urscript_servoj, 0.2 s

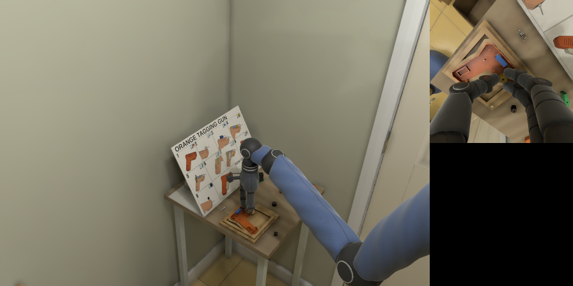R joints 16 7 45 84 -30 -102 49, 635 -661 52, 0 0 -100, 42 -91 0, 7, tips 0 -15 177, 15 14 178, -15 14 178. Torso joints 931. Base. Camera 372 378 1056, 30 -78 -56, -94 -35 -1
servoj([0.2736, 0.1265, 0.7790, 1.4720, -0.5154, -1.7799, 0.8631])
rq_move(244)
set_thumb([0.000, -0.015, 0.177])
set_index([0.015, 0.014, 0.178])
set_middle([-0.015, 0.014, 0.178])
set_torso([0.931])
set_base([0.000, 0.000, 0.0000])

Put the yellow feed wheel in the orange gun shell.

servoj([0.2711, 0.1289, 0.7750, 1.4646, -0.5135, -1.7713, 0.8652])
rq_move(249)
set_thumb([0.000, -0.013, 0.176])
set_index([0.015, 0.013, 0.177])
set_middle([-0.015, 0.013, 0.177])
